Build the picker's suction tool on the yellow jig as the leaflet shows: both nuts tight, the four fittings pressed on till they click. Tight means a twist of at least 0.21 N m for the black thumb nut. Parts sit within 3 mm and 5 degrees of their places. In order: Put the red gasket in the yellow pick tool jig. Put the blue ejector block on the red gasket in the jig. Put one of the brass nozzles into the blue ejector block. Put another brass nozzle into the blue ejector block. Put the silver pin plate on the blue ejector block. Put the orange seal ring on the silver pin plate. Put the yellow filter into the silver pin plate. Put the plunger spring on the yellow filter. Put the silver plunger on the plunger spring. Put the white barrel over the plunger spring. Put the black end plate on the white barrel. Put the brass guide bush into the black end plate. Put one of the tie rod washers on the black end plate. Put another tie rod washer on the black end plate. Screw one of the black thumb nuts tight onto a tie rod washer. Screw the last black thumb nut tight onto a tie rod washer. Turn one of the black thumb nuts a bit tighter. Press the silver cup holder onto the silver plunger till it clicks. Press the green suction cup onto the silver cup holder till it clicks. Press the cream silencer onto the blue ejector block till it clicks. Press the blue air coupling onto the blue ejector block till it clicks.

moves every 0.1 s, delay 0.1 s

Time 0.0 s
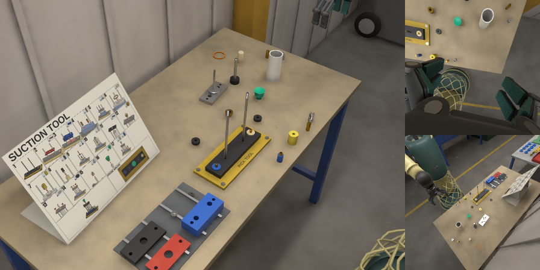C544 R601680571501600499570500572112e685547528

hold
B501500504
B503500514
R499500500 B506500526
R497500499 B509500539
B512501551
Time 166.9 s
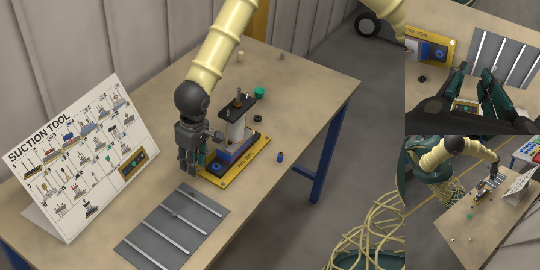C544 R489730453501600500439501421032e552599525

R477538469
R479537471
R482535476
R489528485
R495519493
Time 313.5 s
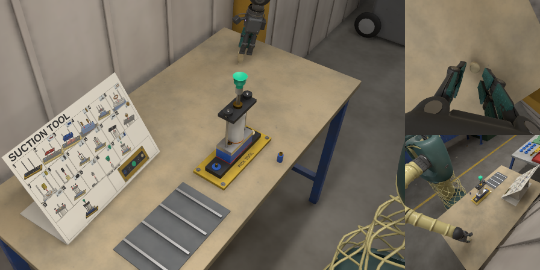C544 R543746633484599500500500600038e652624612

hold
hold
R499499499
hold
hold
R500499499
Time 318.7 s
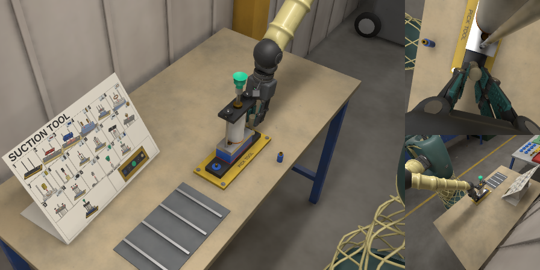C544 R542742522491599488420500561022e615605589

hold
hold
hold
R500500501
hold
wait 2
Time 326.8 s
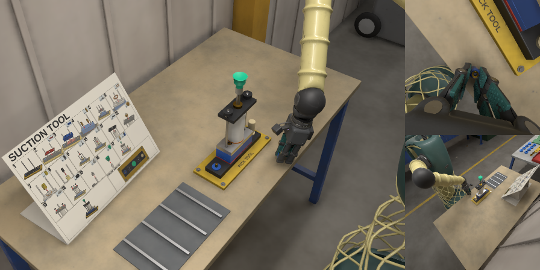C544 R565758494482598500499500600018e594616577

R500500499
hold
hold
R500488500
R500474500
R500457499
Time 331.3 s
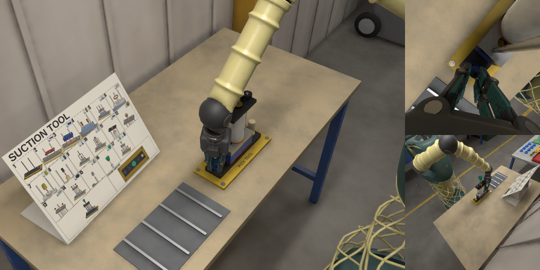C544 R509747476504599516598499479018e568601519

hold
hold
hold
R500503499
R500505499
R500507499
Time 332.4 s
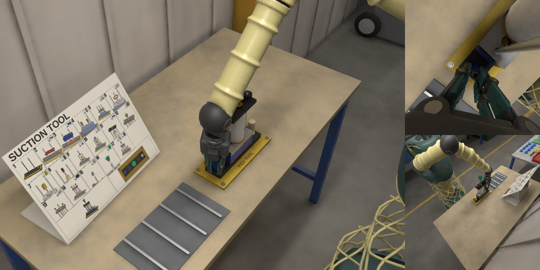C544 R509750476504598517598500479018e567602517

Re498506504
hold
hold
R501501499
R501499499
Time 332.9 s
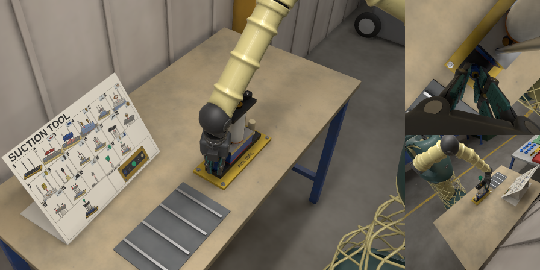C544 R509750477504598517598500479018e567602518

R500498499
hold
hold
R500499500
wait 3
R500500500500500500514
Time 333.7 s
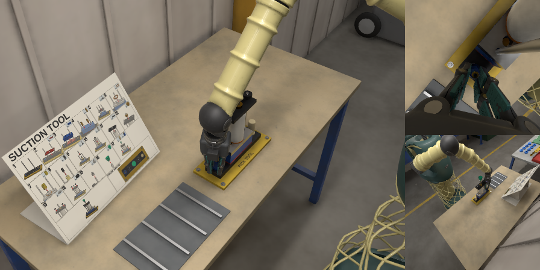C544 R509750477504599516598499479018e567602519

R500500500500500500512
hold
hold
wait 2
R499489497
R497476494
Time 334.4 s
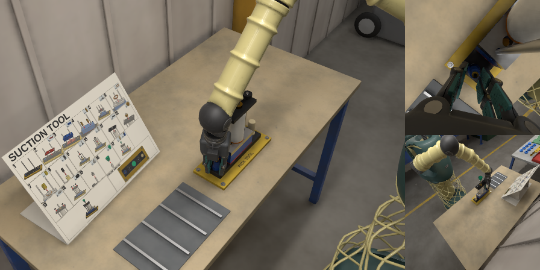C544 R509750477504599516598499479030e568602518

R495463491e510482501
R494456490500500500540e512480503
R493452491e514478502
R493451490e514479501
R492451489e513481500
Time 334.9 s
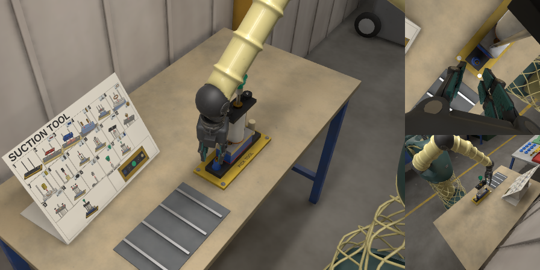C544 R506728472504599516598500479061e575590519

R492452490e512482499
R493452490e512482499
R493452490e512483498
R493455491e510485497
R494460491e509488496
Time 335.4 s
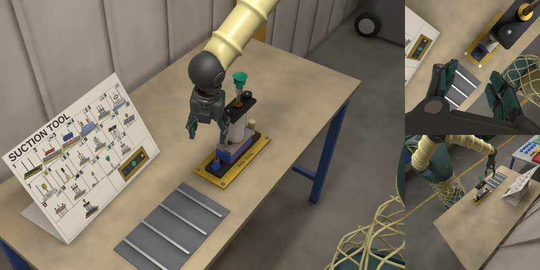C544 R502701466504599516598500479070e582580518

R495471494e506492497
R497483496
R498492498
hold
hold
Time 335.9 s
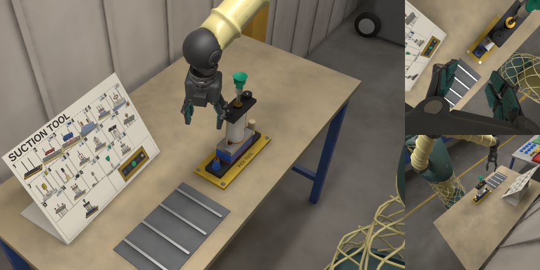C544 R500690464504599516598500479070e584577517

hold
hold
hold
hold
hold
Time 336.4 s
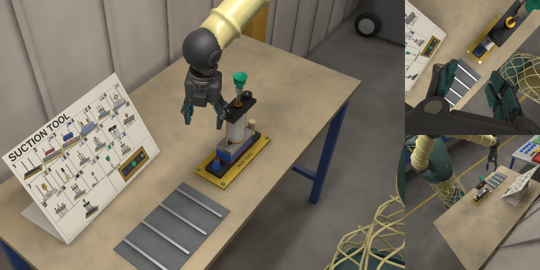C544 R500690464504599516598500479070e584577517

hold
hold
hold
hold
hold
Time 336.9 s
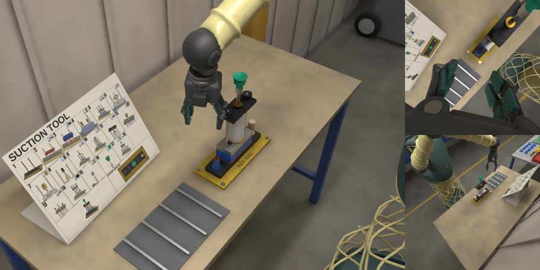C544 R500690464504599516598500479070e584577517

done
